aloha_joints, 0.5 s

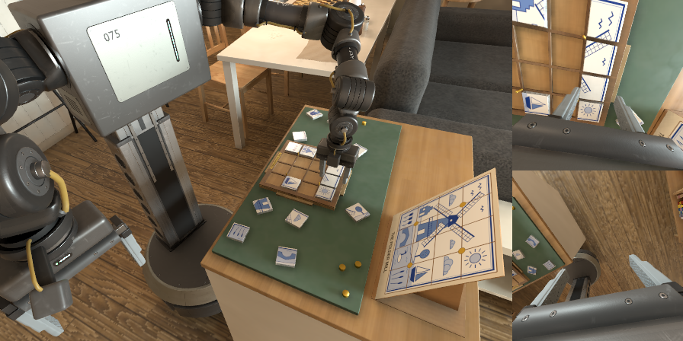R joints 131 43 -129 107 -73 25 148, 498 -358 353, 0 0 -100, 0 -100 0, 110. L joints 78 36 -102 92 -71 -11 67, 515 281 64, 1 0 -100, 98 22 1, 62. Torso joints 759. Base. Camera 788 -327 724, -51 51 -70, 75 66 -7
[1.360, 0.630, -1.786, 1.600, -1.231, -0.185, 1.174, 0.56, 2.285, 0.748, -2.256, 1.875, -1.266, 0.431, 2.588, 1.00, 0.759, 0.000, 0.000, 0.000]

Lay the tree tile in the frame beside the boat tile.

[1.429, 0.375, -1.897, 1.144, -1.170, 0.034, 0.555, 0.56, 2.283, 0.749, -2.256, 1.877, -1.264, 0.427, 2.590, 1.00, 0.761, 0.000, 0.000, 0.000]
